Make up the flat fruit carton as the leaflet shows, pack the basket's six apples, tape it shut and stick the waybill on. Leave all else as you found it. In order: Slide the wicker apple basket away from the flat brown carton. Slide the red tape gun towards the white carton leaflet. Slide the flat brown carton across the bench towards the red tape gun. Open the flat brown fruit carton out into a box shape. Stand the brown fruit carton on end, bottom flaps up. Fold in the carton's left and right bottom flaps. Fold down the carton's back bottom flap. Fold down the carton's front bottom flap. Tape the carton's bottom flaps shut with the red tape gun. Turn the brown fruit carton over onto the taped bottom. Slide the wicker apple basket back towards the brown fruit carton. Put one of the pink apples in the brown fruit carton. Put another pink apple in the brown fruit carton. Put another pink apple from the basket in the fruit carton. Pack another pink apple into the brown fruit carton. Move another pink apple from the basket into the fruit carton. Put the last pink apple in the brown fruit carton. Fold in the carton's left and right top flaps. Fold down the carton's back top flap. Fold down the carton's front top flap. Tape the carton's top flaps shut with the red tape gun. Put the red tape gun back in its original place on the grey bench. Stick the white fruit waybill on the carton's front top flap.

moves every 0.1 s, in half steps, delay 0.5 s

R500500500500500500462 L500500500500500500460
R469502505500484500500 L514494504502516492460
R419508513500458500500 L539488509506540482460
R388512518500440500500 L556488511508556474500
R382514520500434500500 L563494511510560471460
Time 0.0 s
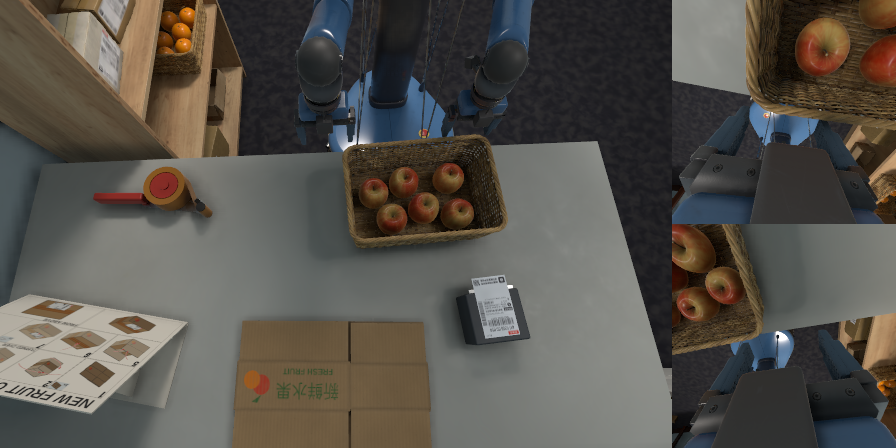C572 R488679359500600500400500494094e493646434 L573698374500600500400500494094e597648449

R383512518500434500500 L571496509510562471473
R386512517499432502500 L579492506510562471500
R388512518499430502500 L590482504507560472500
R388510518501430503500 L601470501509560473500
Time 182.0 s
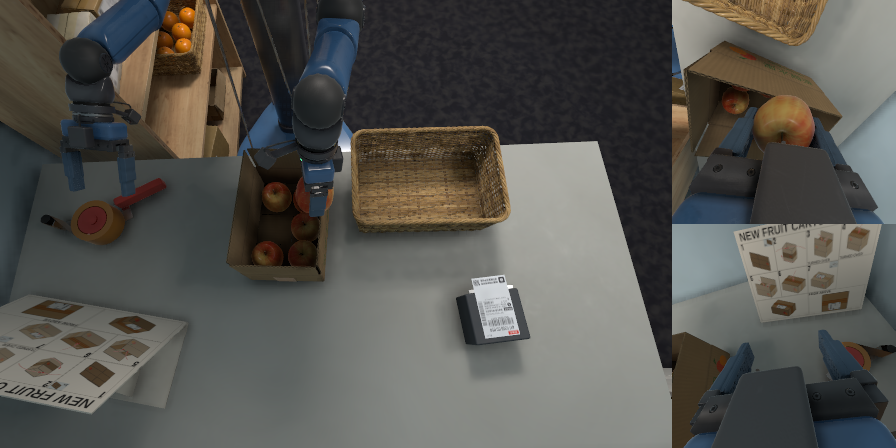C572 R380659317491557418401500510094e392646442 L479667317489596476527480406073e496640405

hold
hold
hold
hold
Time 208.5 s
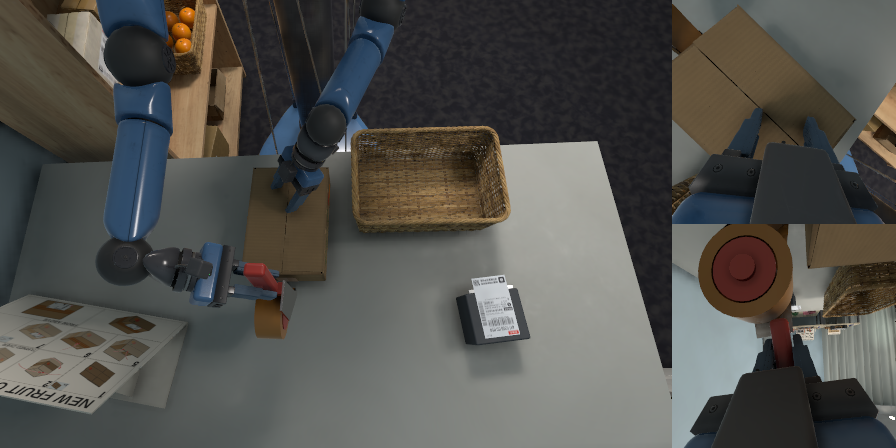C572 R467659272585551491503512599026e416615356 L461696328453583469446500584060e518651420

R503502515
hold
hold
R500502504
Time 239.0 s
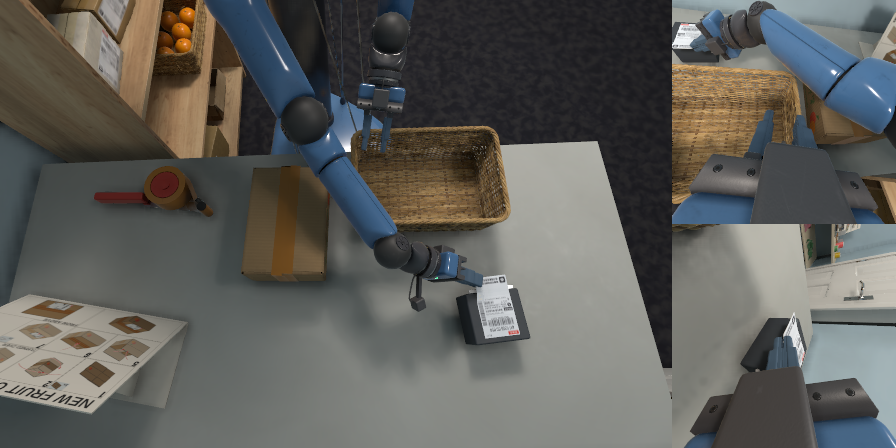C572 R573703281588544480544410493001e477660356 L513678349488557419401500515030e530697456

R389466512 L471504486503520499500
R387476516 L475504483503520499500
R387478520 L475502483504518498500
R386478526 L473502487504518498500
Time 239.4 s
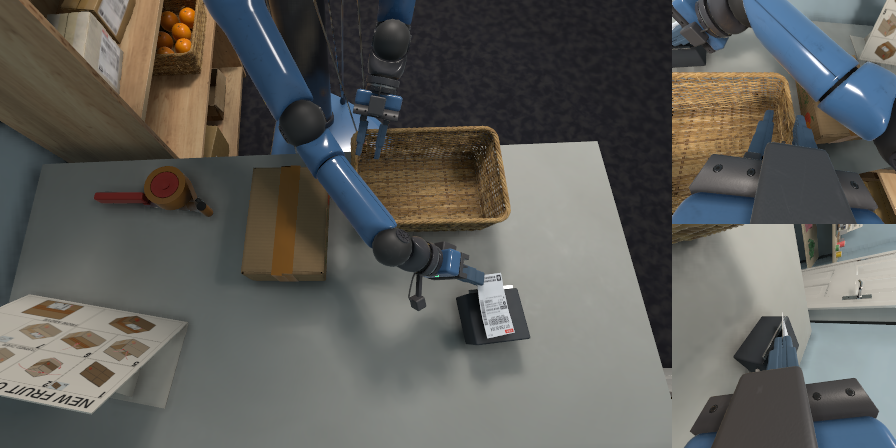C572 R569694281586547481546412490000e474665359 L509678346480558421403501525030e530696452

R387480532501500498500 L473502487502520497500
R388482537500500496500 L473502487501520498500
R389484540500500496500 L473502487503518499500
R393484545500500496500 L476504486504518498500
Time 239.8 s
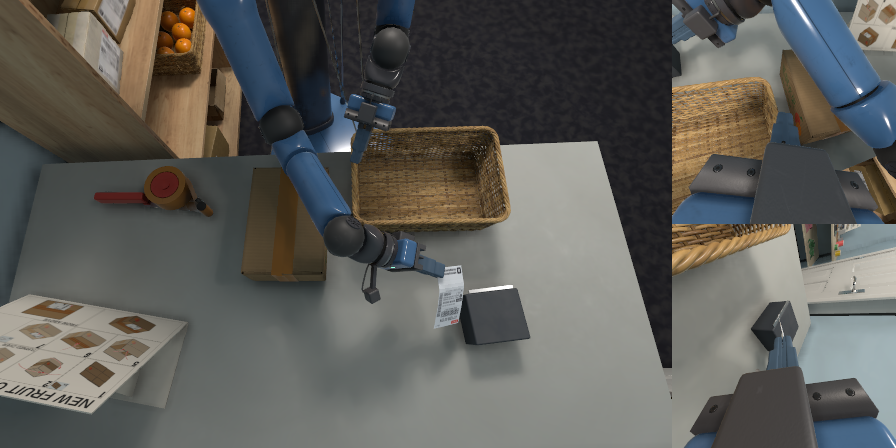C572 R542685285586548481547412489000e457679366 L502679342469561427408502540000e529695444

R395484550499502495500 L476502486504518498500
R397488554499502495500 L475502488503518499500
R400488558498502492500 L475502488501520498500
R400490562498504492500 L477502487501520498500
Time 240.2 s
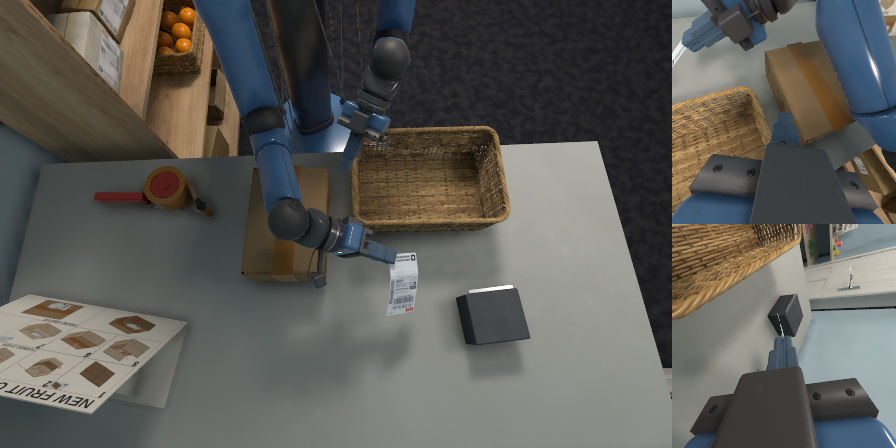C572 R520681291586547481545412489000e448685373 L497680339461562432415503552000e528694440

R400494565496506491500 L476502489504518498500
R405496565497506489500 L475502488504518498500
R404500567497506489500 L473502487504518498500
R403504564495506488500 L476502486503518499500
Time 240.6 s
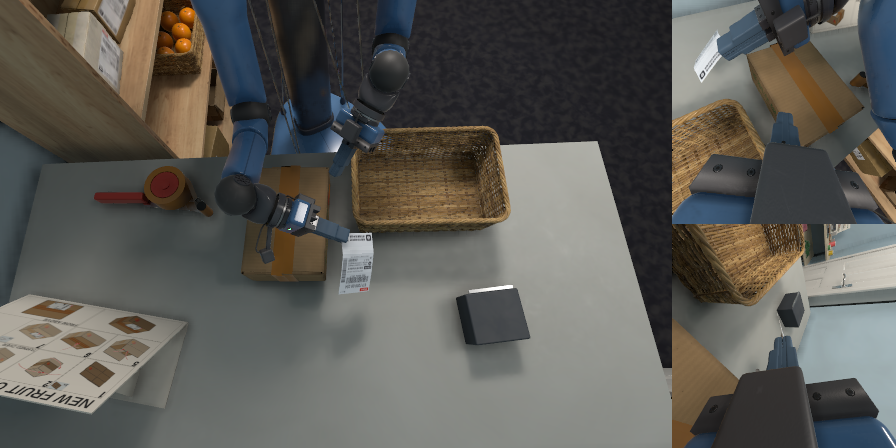C572 R496678301587544478542410488000e438691384 L491681336453565440423502563000e528692433

R402510561495506488500 L476502486501518498500
R406522552495508488500 L476504486502518497500
R417536540494506490500 L473502487504520498500
R448554523494502490500 L474502485503520499500
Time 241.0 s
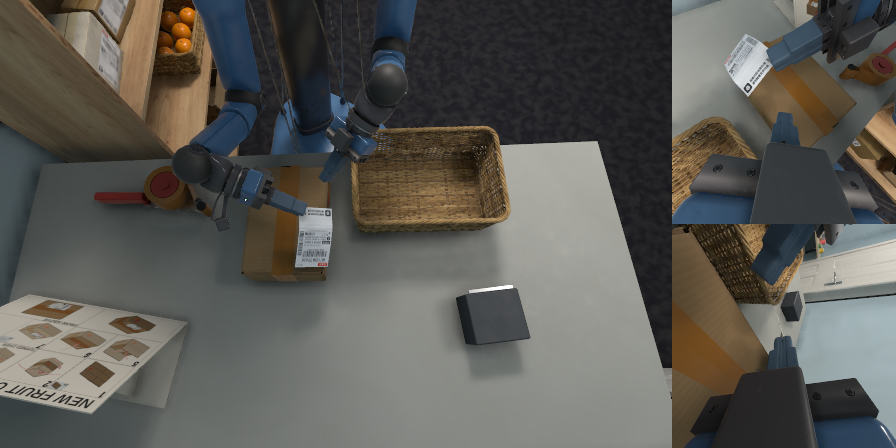C572 R472676317589536472534407488000e432696403 L485681333445567450434502575000e526688425

R482566508495500488500 L475502483503518499500
R497558501495500488500 L474502485504518498500
R500542500496500491500 L474502485502518497500
R500522500 L482502492
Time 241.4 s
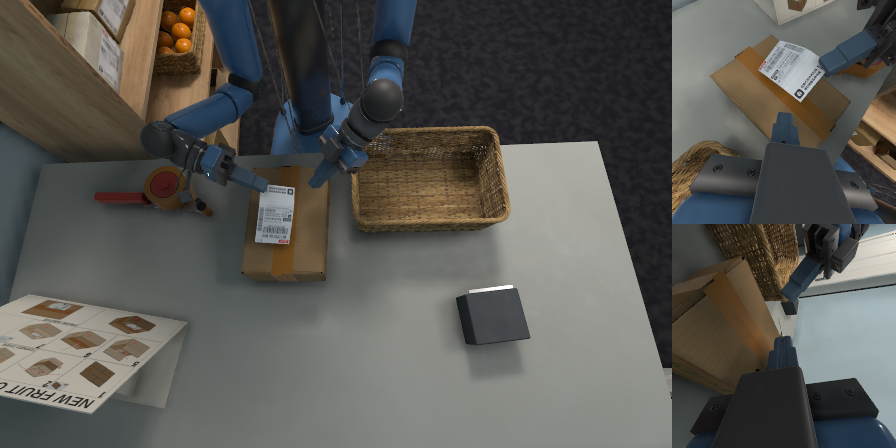C572 R453679329590529466527404489000e433697412 L480682330440569458444502583000e525686420

L494500499500504500500
hold
L503498499
R500500500500500500514 L498500499
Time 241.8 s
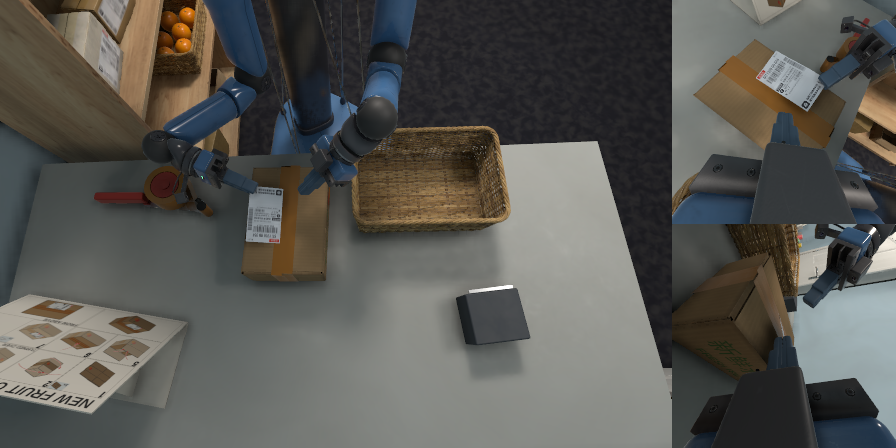C572 R446692332592519464517402493000e436697418 L473683326435571471459500591000e523680411

R500496500 L475506488
R500492500 L446514478
L433518473500498500500
L434522474
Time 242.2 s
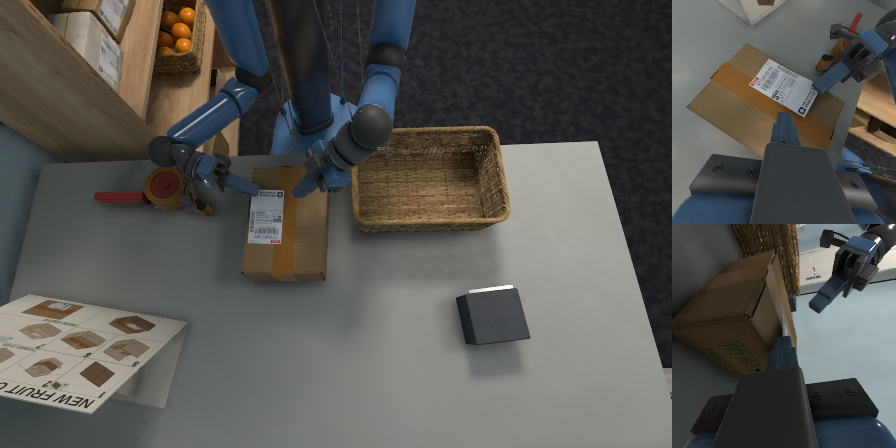C572 R446694332592518464516402493000e436697418 L471683325435571474462500593000e522679410

L442526476
L452530479
L467530486
L479528492
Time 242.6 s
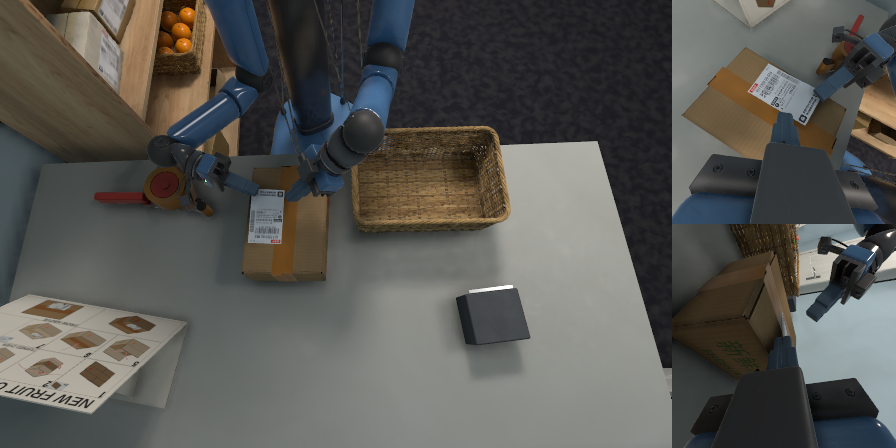C572 R446693332592518464516402493005e436697418 L466684323435571473462500593000e520677409

L491522495
L498516499
L500510500
hold
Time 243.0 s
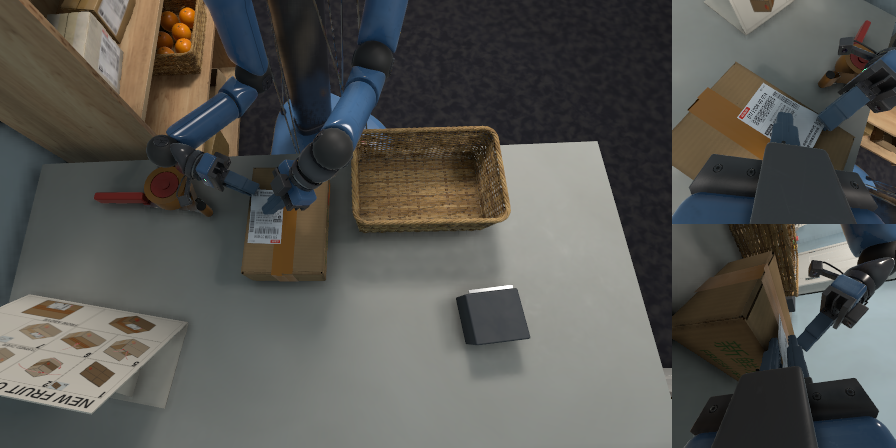C572 R446693332592517464516402494013e436697418 L453690317435571473462500592000e514674406

hold
R490502501
R479500500
R465500501
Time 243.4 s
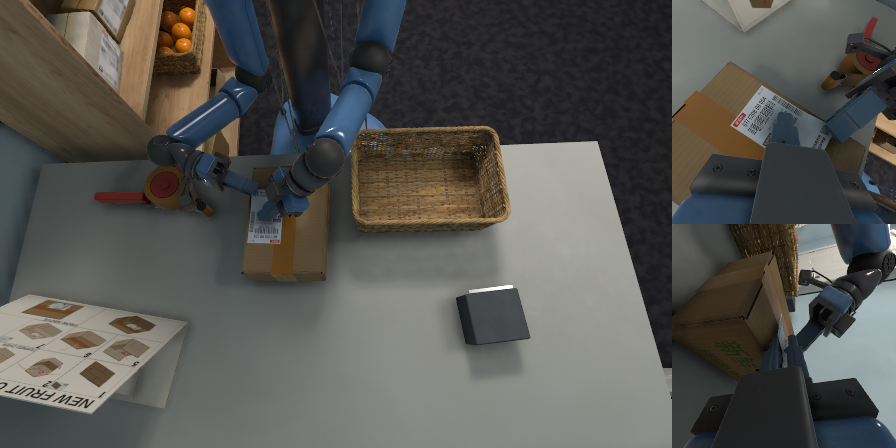C572 R446693332592517464516401494013e436697418 L450695316435571473462500592000e513673406

R454494499503502499536
R448474491516514493500 L499498490
R445452482530526485500 L499490474
R441440482534532481500 L497490452
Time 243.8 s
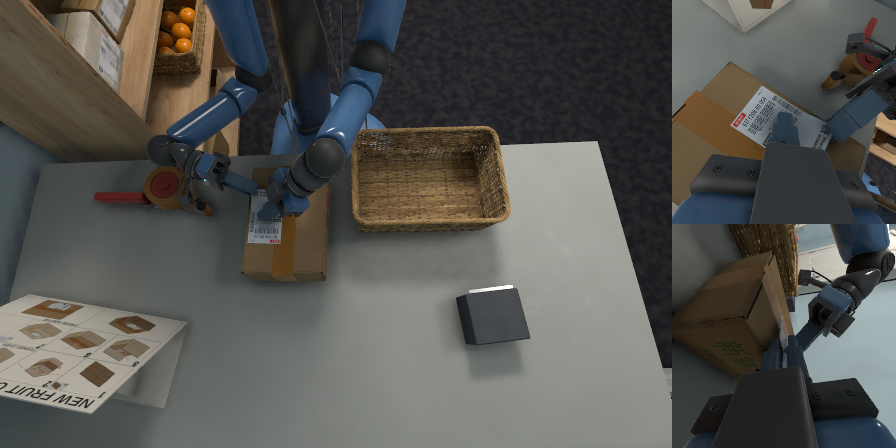C572 R445693332592517464516401494013e435697417 L450695316434570473462500592000e513673406

R441442489533528480500 L499500442
R464464495520516489500 L502510457
R488488497506506497500 L502516480
L501514494
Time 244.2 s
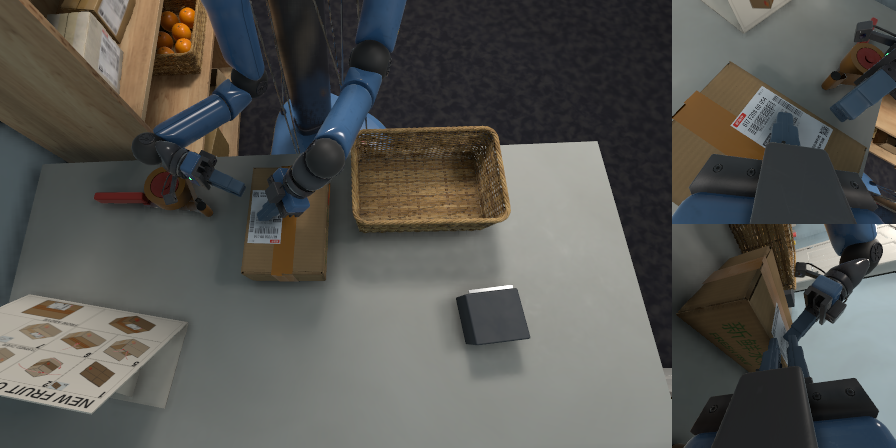C572 R436690331590517461513402488019e433697414 L450695316435571473462500592000e512673405

hold
hold
hold
hold
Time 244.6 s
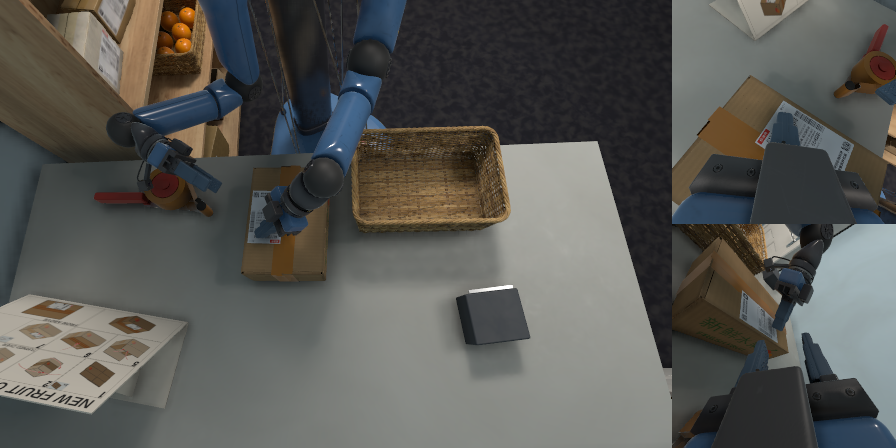C572 R425679328583517448497406465049e430697411 L449695305435571473462500592000e511663396

L502512501
L500500507
L501490519
L501484551
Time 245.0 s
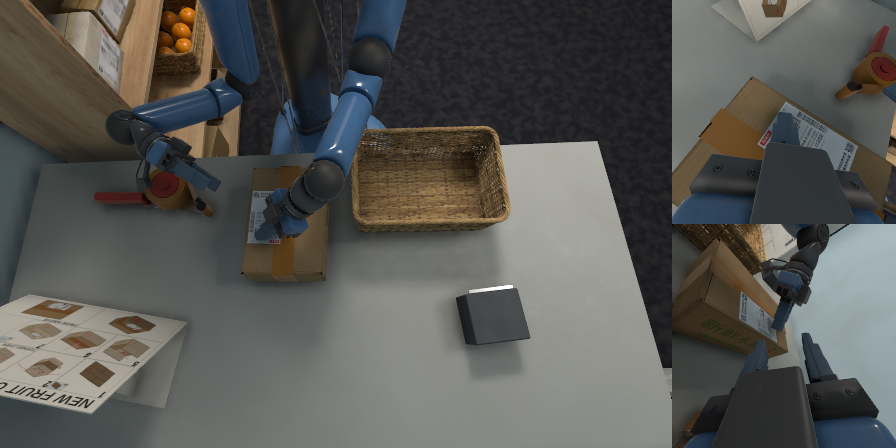C572 R425679329583516447496406465049e430697412 L449695305434570473462500592000e511663396

L503484583
L503494599
L502504593
L501520558
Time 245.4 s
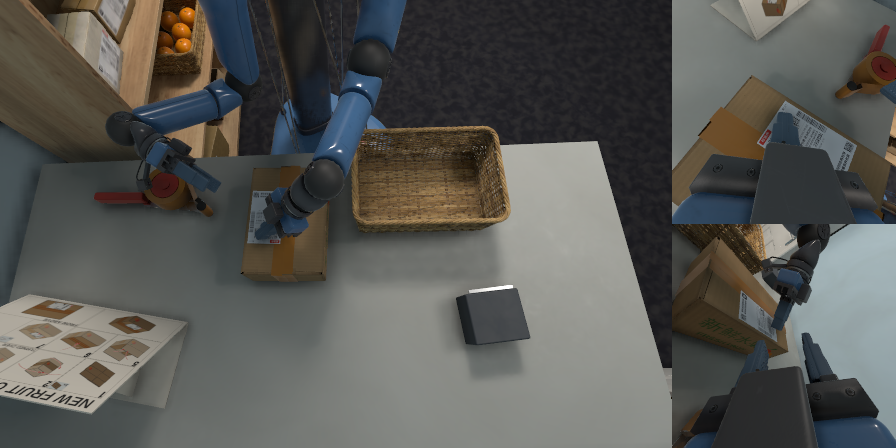C572 R425680328583516447496406465049e430697412 L449695305435571473461500592000e511664397

L500528523
L499518506
hold
hold
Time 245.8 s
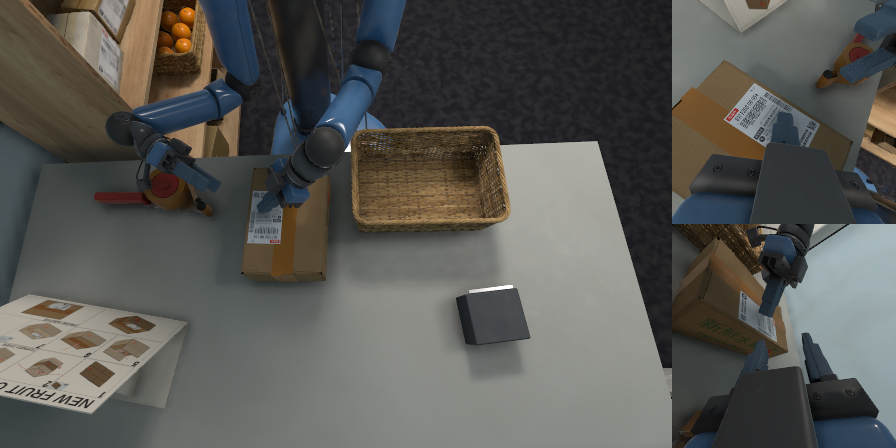C572 R425679329583516447496406465049e430697412 L450693323435571472461500592000e513676408

hold
hold
L498510503
L501498503
L505482503503502499540
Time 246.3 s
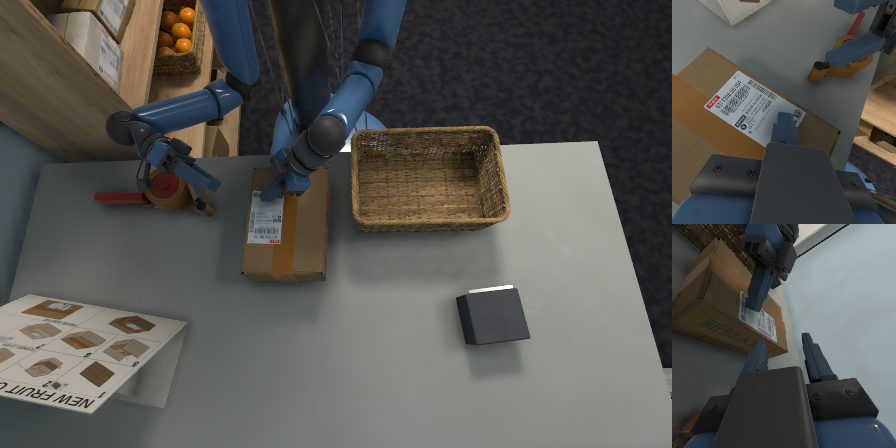C572 R425679329583516447496406465049e430697412 L450695328434570472461501592000e514681415

L519458507501502498540
L538444515500500500540
L554442522500500500540
L563446527500500500540
L565456528500500500538
L558468524
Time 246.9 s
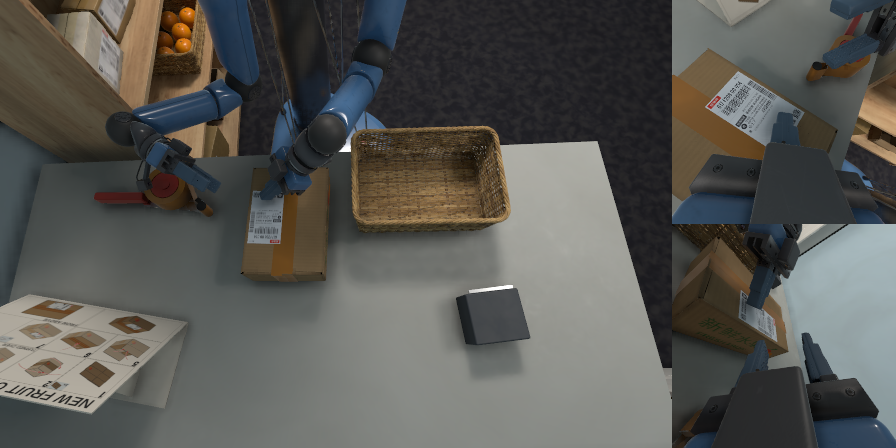C572 R425679328583516447496406465049e430697412 L452691329435571473462500593000e515680414

L534482513
L510494506
hold
hold
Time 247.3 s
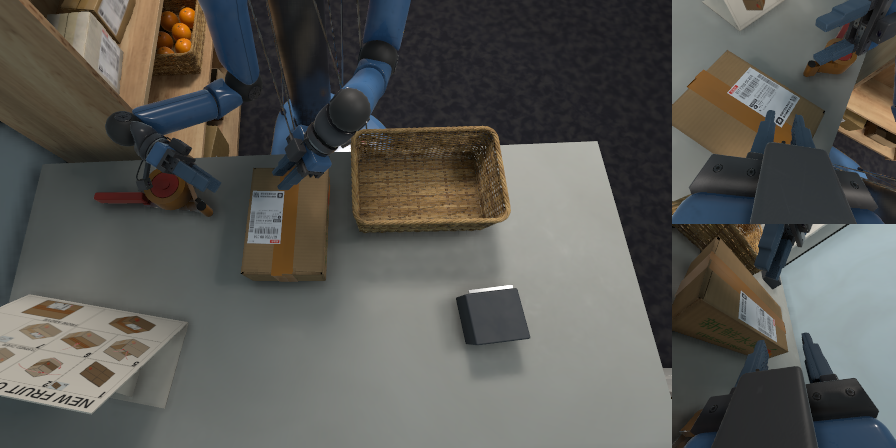C572 R425679328583516447496406465049e430697412 L464680333435571472461500592033e518681414

hold
hold
hold
hold
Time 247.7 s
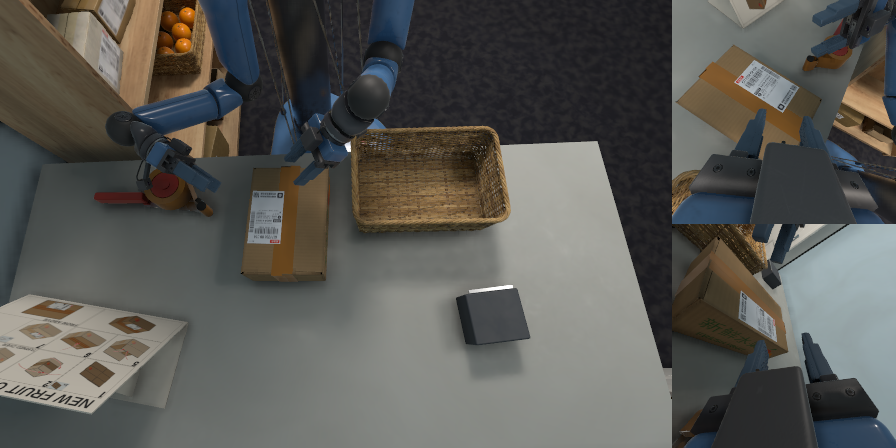C572 R425679328583516447496406465049e430697412 L470677336435571473462500592050e521682415

hold
hold
hold
hold
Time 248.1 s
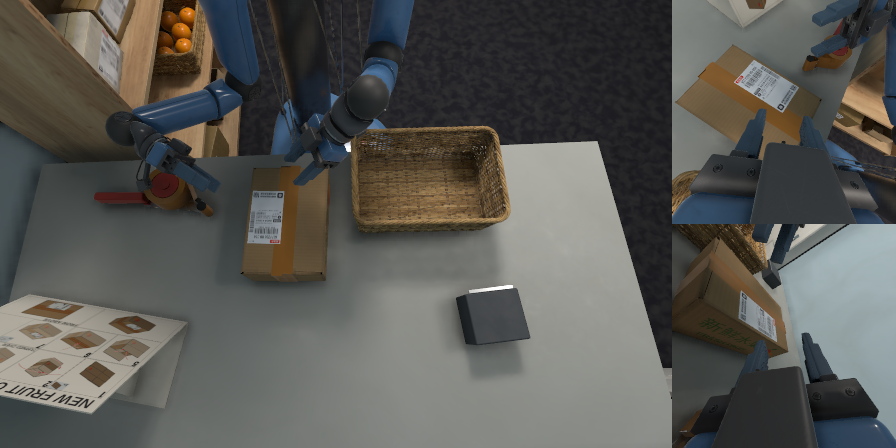C572 R425679328583516447496406465049e430697412 L470677336435571473462500592050e521682415

hold
L500500500
hold
hold
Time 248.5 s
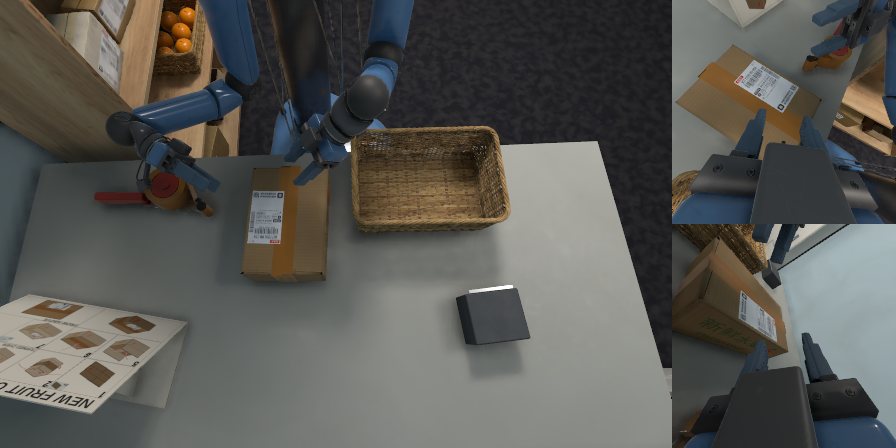C572 R425679328583516447496406465049e430697412 L470677336435571473462500592050e521682415

done
